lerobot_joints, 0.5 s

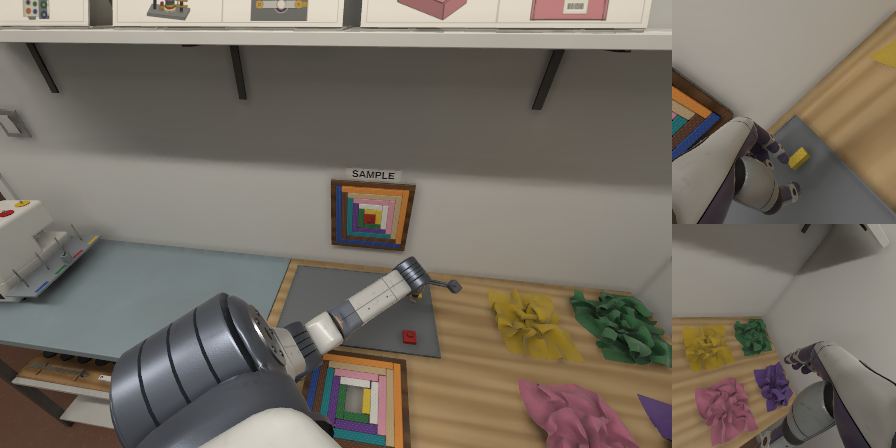R joints 105 10 -74 81 -114 97 -114, 595 35 522, 0 0 -100, 100 0 0, 96, tips 15 -12 123, 21 106 124, 4 106 125, -13 107 122, -28 104 102. L joints 16 26 -2 80 1 -63 42, 602 454 59, 9 2 -100, -77 -63 -8, 13, tips 15 -27 125, 15 -67 125, 6 -43 74, -10 -40 66, -21 -39 59. Torso joints 792. Base. Camera 95 75 739, 42 70 -58, 86 -52 0
{"right_j1.pos": 104.9, "right_j2.pos": 10.0, "right_j3.pos": -74.2, "right_j4.pos": 81.0, "right_j5.pos": -113.5, "right_j6.pos": 97.4, "right_j7.pos": -113.5, "right_grip.pos": 100, "right_thumb_x.pos": 14.9, "right_thumb_y.pos": -12.0, "right_thumb_z.pos": 123.1, "right_index_x.pos": 21.1, "right_index_y.pos": 105.6, "right_index_z.pos": 124.2, "right_middle_x.pos": 3.9, "right_middle_y.pos": 106.3, "right_middle_z.pos": 125.3, "right_ring_x.pos": -12.6, "right_ring_y.pos": 106.7, "right_ring_z.pos": 121.6, "right_little_x.pos": -28.2, "right_little_y.pos": 104.4, "right_little_z.pos": 102.2, "left_j1.pos": 16.3, "left_j2.pos": 26.1, "left_j3.pos": -2.0, "left_j4.pos": 80.4, "left_j5.pos": 1.0, "left_j6.pos": -62.6, "left_j7.pos": 42.1, "left_grip.pos": 14, "left_thumb_x.pos": 15.0, "left_thumb_y.pos": -26.8, "left_thumb_z.pos": 124.6, "left_index_x.pos": 15.2, "left_index_y.pos": -66.9, "left_index_z.pos": 125.3, "left_middle_x.pos": 6.3, "left_middle_y.pos": -43.5, "left_middle_z.pos": 73.7, "left_ring_x.pos": -9.5, "left_ring_y.pos": -39.9, "left_ring_z.pos": 65.9, "left_little_x.pos": -21.3, "left_little_y.pos": -38.7, "left_little_z.pos": 59.2, "t1.pos": 791.6, "forward.pos": 0.0, "left.pos": 0.0, "turn_left.pos": 0.0}

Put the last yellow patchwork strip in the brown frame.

{"right_j1.pos": 104.9, "right_j2.pos": 10.0, "right_j3.pos": -74.2, "right_j4.pos": 81.1, "right_j5.pos": -113.5, "right_j6.pos": 97.5, "right_j7.pos": -113.4, "right_grip.pos": 100, "right_thumb_x.pos": 14.9, "right_thumb_y.pos": -12.0, "right_thumb_z.pos": 123.1, "right_index_x.pos": 21.1, "right_index_y.pos": 105.6, "right_index_z.pos": 124.2, "right_middle_x.pos": 3.9, "right_middle_y.pos": 106.3, "right_middle_z.pos": 125.3, "right_ring_x.pos": -12.6, "right_ring_y.pos": 106.7, "right_ring_z.pos": 121.6, "right_little_x.pos": -28.2, "right_little_y.pos": 104.3, "right_little_z.pos": 102.2, "left_j1.pos": 27.2, "left_j2.pos": 21.5, "left_j3.pos": -3.1, "left_j4.pos": 64.4, "left_j5.pos": -8.9, "left_j6.pos": -64.5, "left_j7.pos": 50.5, "left_grip.pos": 14, "left_thumb_x.pos": 15.1, "left_thumb_y.pos": -26.6, "left_thumb_z.pos": 124.6, "left_index_x.pos": 14.9, "left_index_y.pos": -67.1, "left_index_z.pos": 124.7, "left_middle_x.pos": 6.2, "left_middle_y.pos": -43.6, "left_middle_z.pos": 73.5, "left_ring_x.pos": -9.5, "left_ring_y.pos": -40.3, "left_ring_z.pos": 65.6, "left_little_x.pos": -21.1, "left_little_y.pos": -38.6, "left_little_z.pos": 59.2, "t1.pos": 791.5, "forward.pos": 0.0, "left.pos": 0.0, "turn_left.pos": 0.0}
